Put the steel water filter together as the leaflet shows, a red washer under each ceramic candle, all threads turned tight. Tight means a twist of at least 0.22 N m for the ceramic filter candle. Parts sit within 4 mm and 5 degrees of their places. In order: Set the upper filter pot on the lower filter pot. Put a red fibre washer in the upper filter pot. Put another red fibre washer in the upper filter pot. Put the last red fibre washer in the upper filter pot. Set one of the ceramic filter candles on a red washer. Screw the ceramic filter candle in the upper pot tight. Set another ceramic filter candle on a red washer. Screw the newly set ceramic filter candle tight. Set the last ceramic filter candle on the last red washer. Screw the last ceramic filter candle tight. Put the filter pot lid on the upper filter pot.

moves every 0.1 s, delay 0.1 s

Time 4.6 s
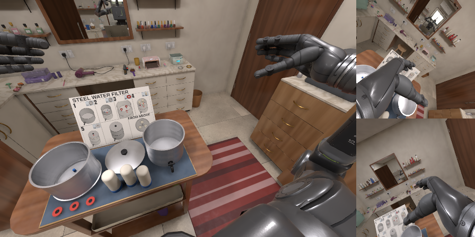C541 R554528334412530538529468590096t515488623i521606624m504606625r487607622l472604602e609598300 L437518318567529569574480436096t515512623i521394624m504394625r487393622l472396602e384564246 E473542

B492439464
B493439468
B493441467
B493448468
B495454472
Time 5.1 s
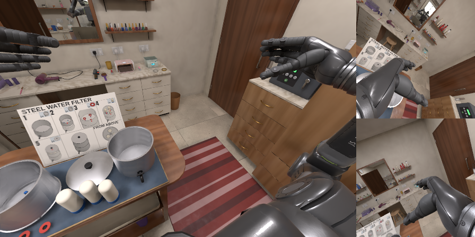C540 R561526337413530538528466590096t515488623i521606624m504606625r487607622l472604602e618603305 L443518320567527569574480436096t515512623i521394624m504394625r487393622l472396602e398562257 E473542

B496462477
B497470481
B497478485
B498486490
B499494495
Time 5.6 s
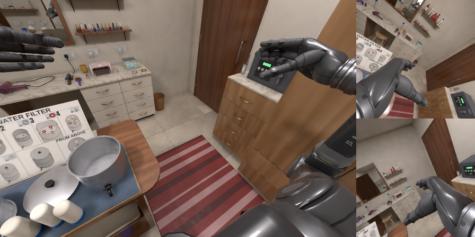C541 R559528337412530538528468590096t515488623i521606624m504606625r487607622l472604602e613603302 L442519320567528569575480436096t515512623i521394624m504394625r487393622l472396602e393562253 E473542

hold
hold
R501500502
hold
hold
